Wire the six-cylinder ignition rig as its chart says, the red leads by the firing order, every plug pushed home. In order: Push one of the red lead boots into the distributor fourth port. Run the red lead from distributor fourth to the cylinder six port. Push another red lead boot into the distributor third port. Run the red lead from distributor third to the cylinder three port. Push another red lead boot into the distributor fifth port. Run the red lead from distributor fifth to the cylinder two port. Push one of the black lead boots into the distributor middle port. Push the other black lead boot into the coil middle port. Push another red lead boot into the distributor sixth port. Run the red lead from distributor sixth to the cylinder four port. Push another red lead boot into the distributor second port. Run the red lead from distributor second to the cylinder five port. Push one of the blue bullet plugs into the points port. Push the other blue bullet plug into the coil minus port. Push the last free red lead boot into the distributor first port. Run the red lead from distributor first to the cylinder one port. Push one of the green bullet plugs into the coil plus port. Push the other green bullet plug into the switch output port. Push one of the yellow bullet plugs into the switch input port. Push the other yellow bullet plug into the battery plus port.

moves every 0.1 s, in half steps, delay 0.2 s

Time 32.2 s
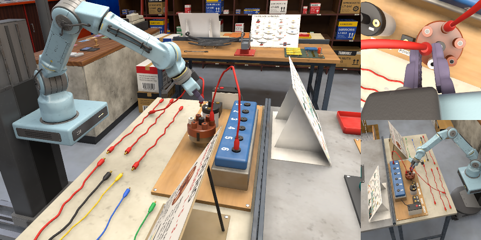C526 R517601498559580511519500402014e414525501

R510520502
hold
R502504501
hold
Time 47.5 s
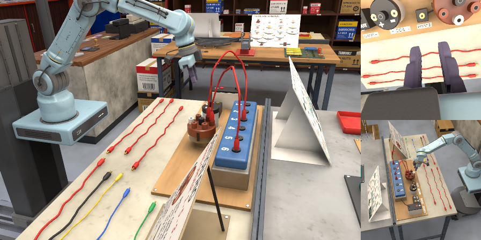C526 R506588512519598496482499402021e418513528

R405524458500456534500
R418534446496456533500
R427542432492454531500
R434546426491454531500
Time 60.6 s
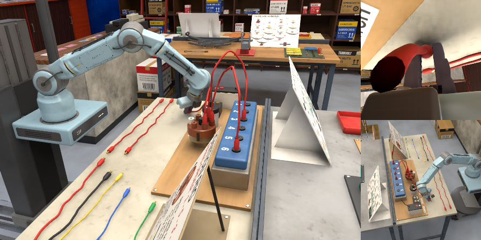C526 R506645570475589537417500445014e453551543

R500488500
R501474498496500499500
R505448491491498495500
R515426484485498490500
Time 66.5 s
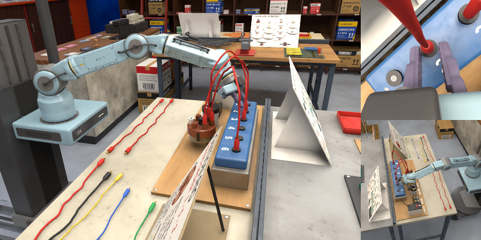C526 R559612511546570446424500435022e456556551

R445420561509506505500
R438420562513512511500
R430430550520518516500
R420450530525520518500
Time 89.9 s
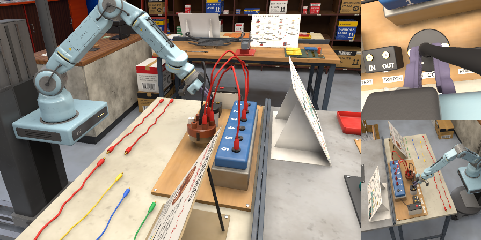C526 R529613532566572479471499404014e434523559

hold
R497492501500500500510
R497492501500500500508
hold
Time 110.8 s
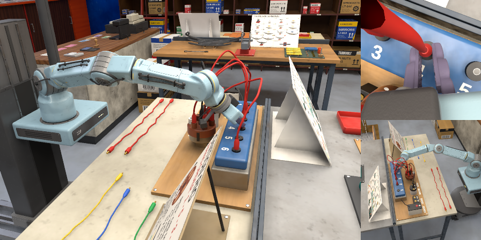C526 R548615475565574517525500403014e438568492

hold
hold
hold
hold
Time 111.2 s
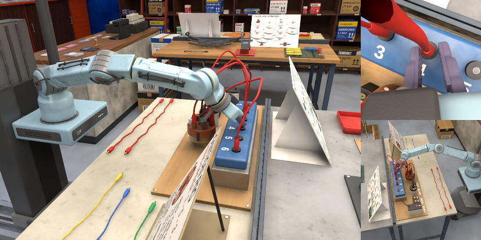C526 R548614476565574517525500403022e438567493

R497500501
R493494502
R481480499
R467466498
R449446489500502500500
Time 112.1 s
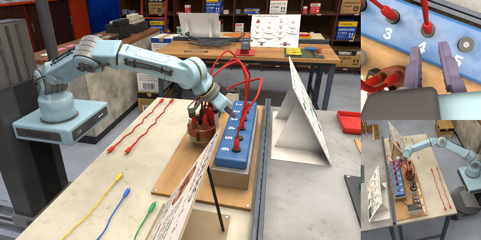C526 R535600473565575515522500403022e423546488

R422444520498540529500
R430472555501542530500e479412580
R434494584503542531500e486424587
R438508601505542532500e495438592
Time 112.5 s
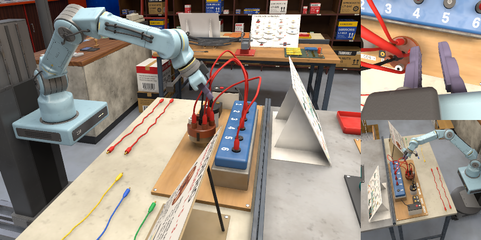C526 R520586473554584501501500400022e415529497

R441510612508544531500e498450591
R440512614510544530500
R440514614511542528500
R444518620515544529500
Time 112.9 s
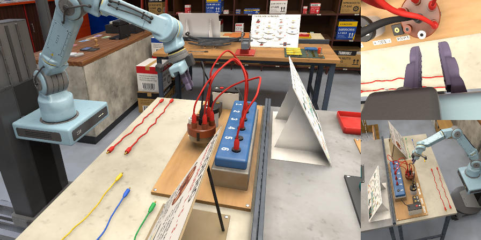C526 R504587497529595490465501406022e412512520

R452520621517544528500
R467528622521542525500
R478534626523542524500
R487540630524542522500
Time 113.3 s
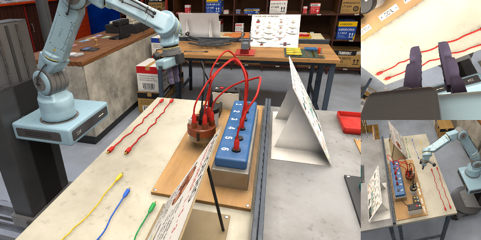C526 R492591522507600495436501423022e413509532

R492542629525542520500
R496542631527542519500e536522518
R496540629529542515500e534522513
R496540629529542513500
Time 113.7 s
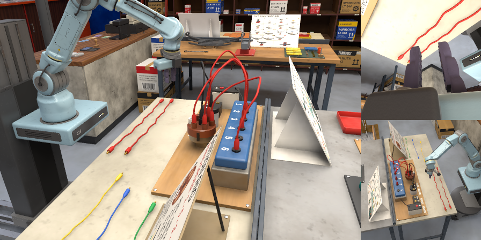C526 R489599550493599513415500447022e421513538

R497542632530542511505
R500548626531544508500
R499556621533544504508
R501564616533542502500
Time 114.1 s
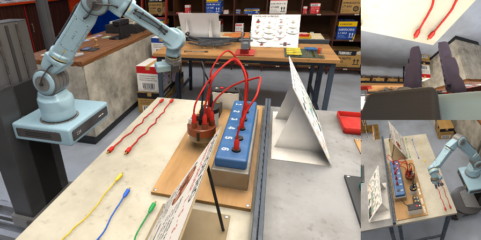C526 R488608577491593536403500477024e427517542

R504572604532542499500
R504576585531542497500
R504574563529538496500
R504570536523532496500
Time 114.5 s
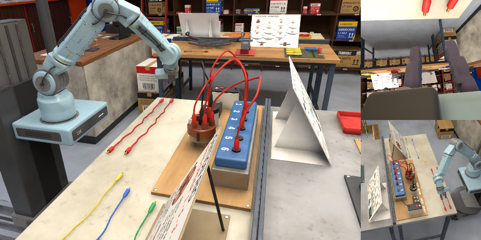C526 R488623601506582557400500509030e436526541

R503562516517524496500
R502542505510512495500
R502528501505504498500
hold
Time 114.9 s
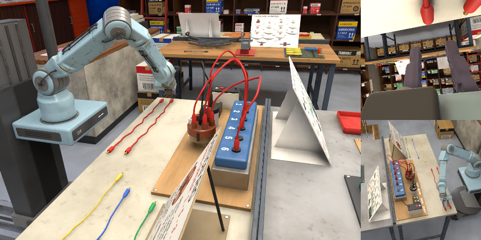C526 R489637608521573566405500531030e445543526

R500506500
hold
R502500501
R499500502500500500493
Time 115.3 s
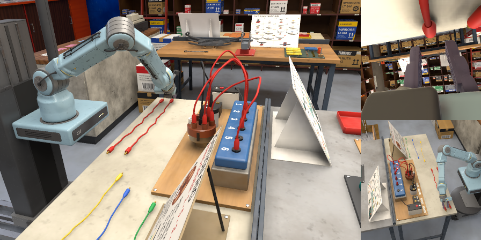C526 R489639608522572566405500531030e446545525

R495508502
R491518501503500499500
R493522502504500500500
R496522499
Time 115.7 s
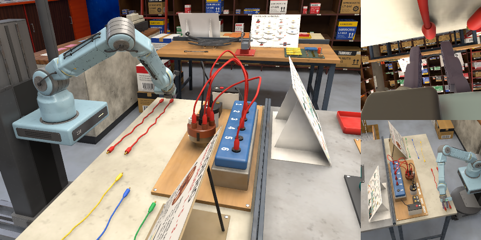C526 R488640608522572566405500531023e446548523

R499516502501500498500
R500510500
hold
hold
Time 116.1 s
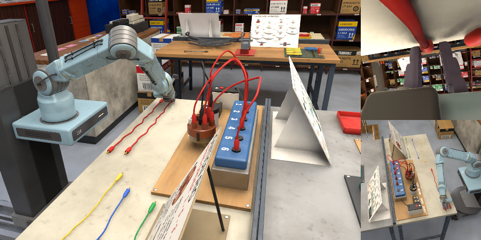C526 R488644608523570568405500531023e448553520

R500500500500500500477
hold
hold
hold
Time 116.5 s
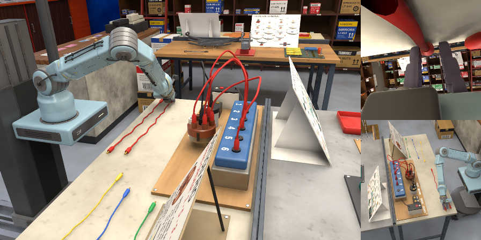C526 R488645608523570568405500531015e448553520

hold
hold
R500490500499500502500
R499476497495496502500
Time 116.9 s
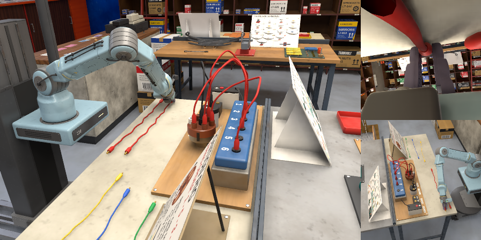C526 R488645608523570568405500531014e448553520

R500460487488490504500
R500446477481484506500e460394583
R503438452472480507500e448392594
R509438424463474507500e443406590
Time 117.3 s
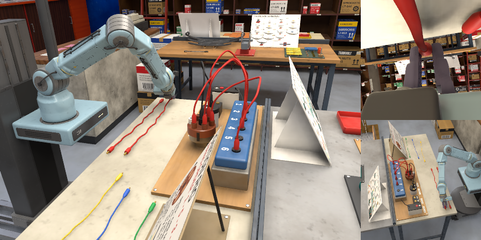C526 R488636605516576563403500524014e443537532

R513440402459472506500e450428571
R514444390456470505500e458450548
R516446384454470502500
R517448382455470500500
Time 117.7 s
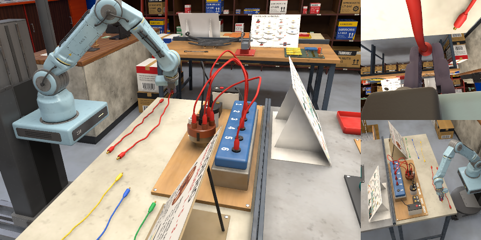C526 R490623586502591541400501503014e432521546

R518446383456470496500
R519446381455470494500
R518448383456470492500
R521450382457468490500
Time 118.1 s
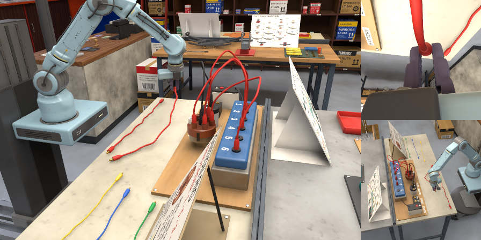C526 R494612560499600509402501481014e426516549

R524454381458468486500
R525462377457470484500
R525468377458470480500
R526472379461468479500
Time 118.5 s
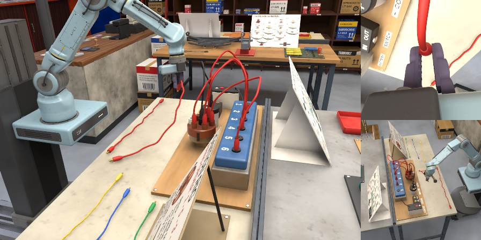C526 R499602534510597479409501458014e422512549

R531482390462468477500
R538498405462468475500
R541518430469472475500
R542532450472474477500
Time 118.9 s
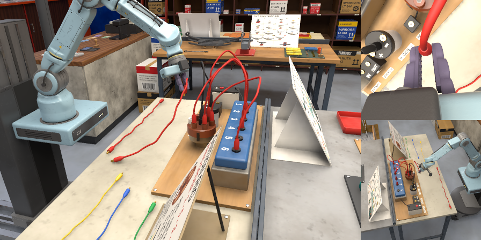C526 R506598510533585459422500438014e420511547

R535540468479480481500
R526540482488486487500
R518532487494492493500
R509524493
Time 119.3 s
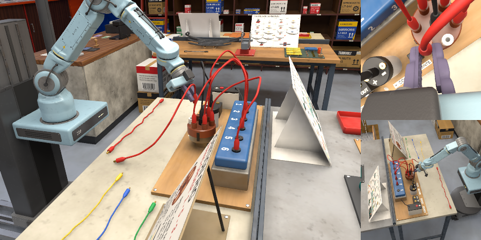C526 R513605502551572453432500427014e429518555

R503514497
hold
hold
hold
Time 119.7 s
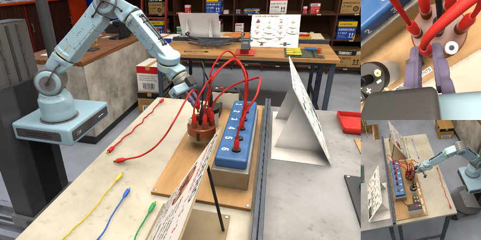C526 R514608501552571453433500426014e432521557

hold
R501506498
R501510496
R503512499
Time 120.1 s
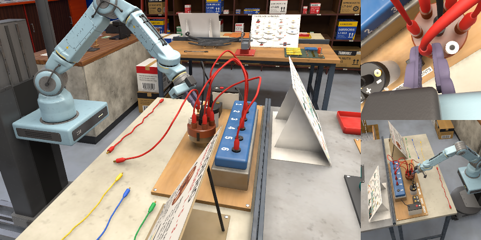C526 R514608501552571453433500426014e432521557

R502510501
R500516500
R500520500
R500524500
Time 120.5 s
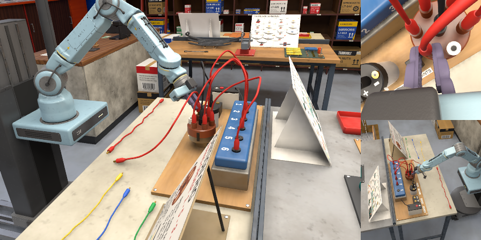C526 R515611501552571453433500426014e434523558

R500528500
R500532500500500500500
R500536500
R500526500
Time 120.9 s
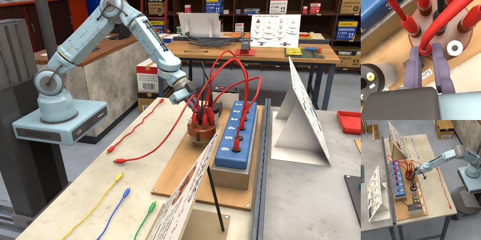C526 R515614501553570452433500426014e437527564

R500520500
R500508500
R500496500
R500492500
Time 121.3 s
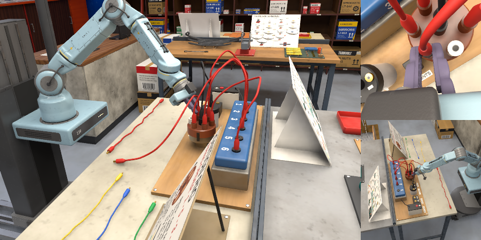C526 R515614501553570452433500426014e437527564

hold
hold
hold
R499492502498500499510
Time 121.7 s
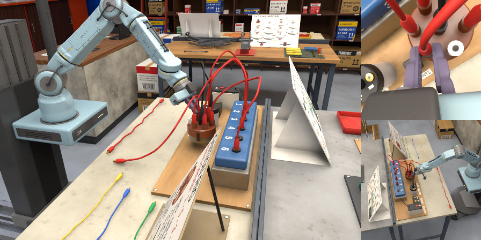C526 R515614501552571453433500426014e436526561

R499492502498500499508
R497496501
hold
hold
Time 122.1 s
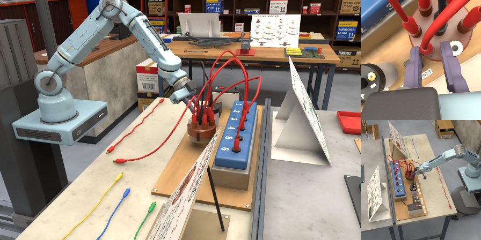C526 R515613501552571452433500426022e436525561

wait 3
R499500502
R497496507
R490484515
R481472523502500501500
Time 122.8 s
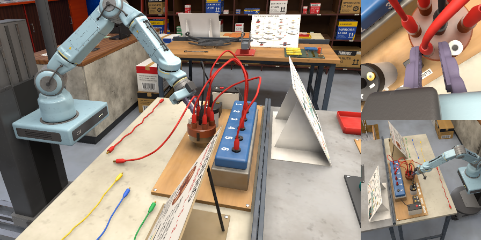C526 R515613501552571452433500426022e436525562

R467458530506498507500e443442464
R455450534509496510500e424428431
R450458520511494515500e425438416
R452474508514492518500e439460417
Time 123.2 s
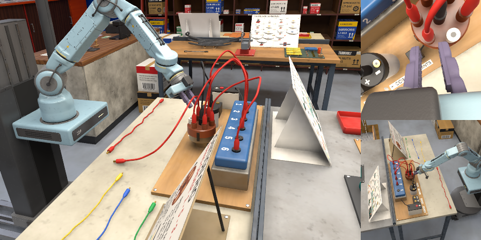C526 R509606507550574455433500425022e424514556

R455484500518490522500e448472427
R449492489518490522500e455480432
R440504473520490527500e463488433
R432514459521488529500e469494435
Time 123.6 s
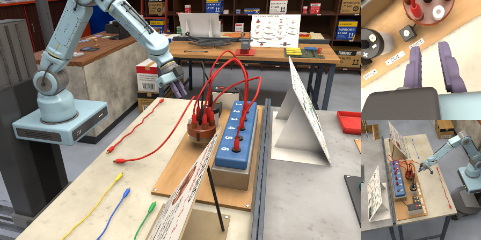C526 R499600509542584466438500421022e413507540

R426522453522486532500e474502433
R418528446525486535500
R412534439526486538500
R408542438525484541500
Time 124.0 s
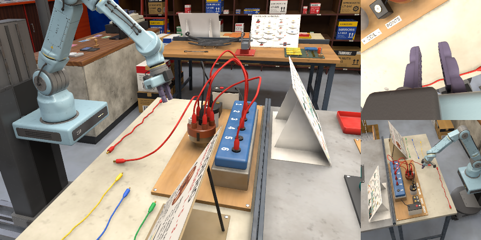C526 R483604500524596483446499416022e407507526

R408546438524484543503
R406550437522484545500
R411552441519486546506
R416560445518486548500
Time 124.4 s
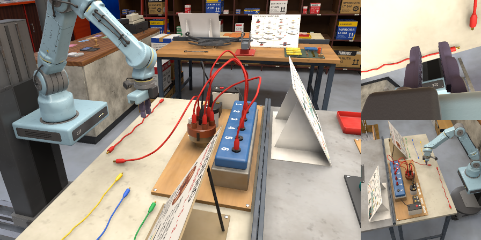C526 R463612486494600503456500410025e407513511

R430568452518484548500
R447572465515484544500
R467570479511488538500
R484562492508490529500
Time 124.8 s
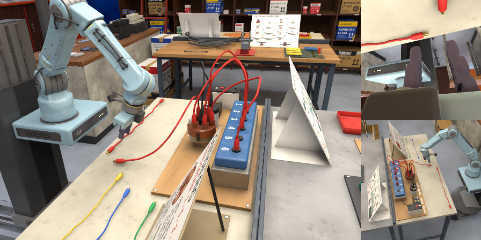C526 R446626475460591514467500406030e416527499

R494548498504494517500
R498530499502498507500
R500516500
hold
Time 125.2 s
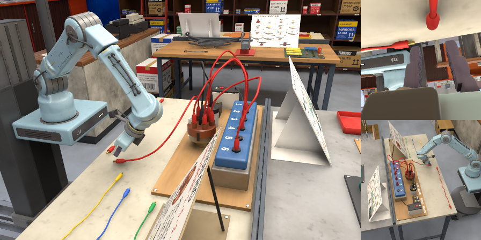C526 R443637474444581516473501404030e423537496

hold
hold
R501508492498504499493
R499516485498508499500
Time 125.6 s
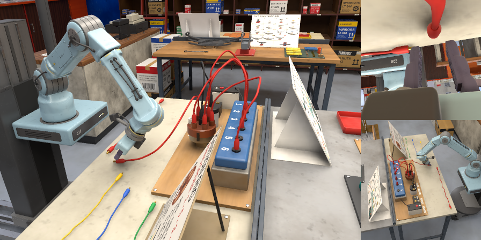C526 R443639474443581516473501404030e424539496

R500520487500508500500
R503522493501506498500
R504516495
R501508498
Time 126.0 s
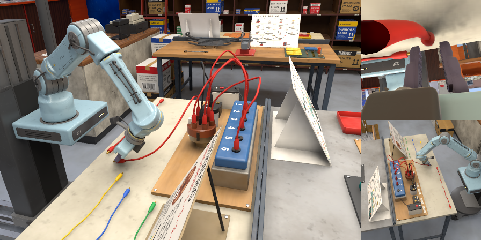C526 R443643471444581519468500405023e424542493

R500504500
hold
R500500500500500500477
hold
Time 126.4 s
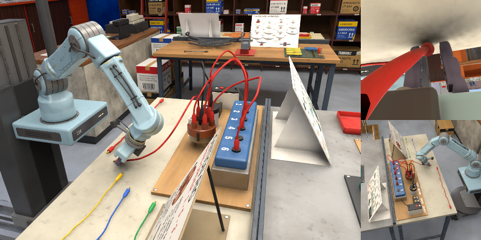C526 R443644471445581519467500405023e425543492

hold
hold
hold
hold
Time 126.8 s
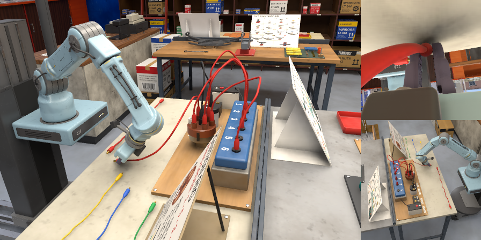C526 R443644471445581519467500405014e425543492

hold
R500490500
R502474501499500497500
R511450498495498490500
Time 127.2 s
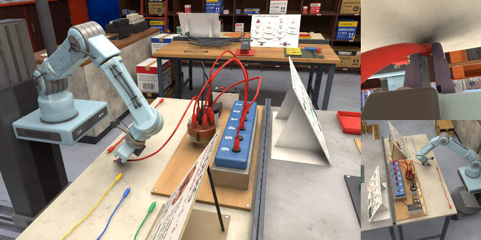C526 R443644471445581519467500405014e424542493

R527428495494496481500
R549416495492496476500
R567410491490496470500e470452523
R581410490490496469500e476462519
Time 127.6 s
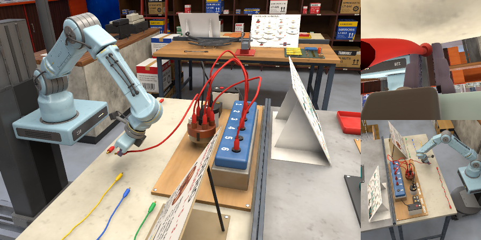C526 R448632470454587515469500405014e419532497

R586412488490496469500
R592412490490494469500
R592412490491494467500
R590410487491496467500
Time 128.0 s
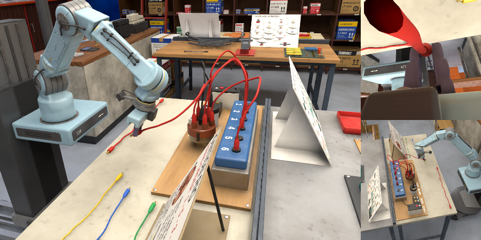C526 R466612468474596507472500404014e416525502

R590414487491496467500
R598422490491494467500
R600436489493494467500
R612456487493494467500
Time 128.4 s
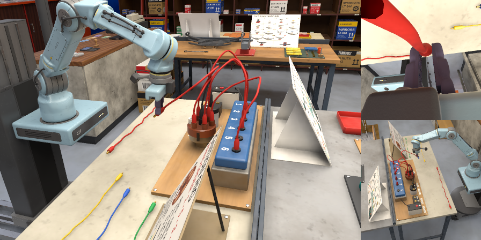C526 R486593465499600500476500403014e417525504

R619476485494496466500
R614498485494496466500
R601514487493496467500
R585534489494496466500
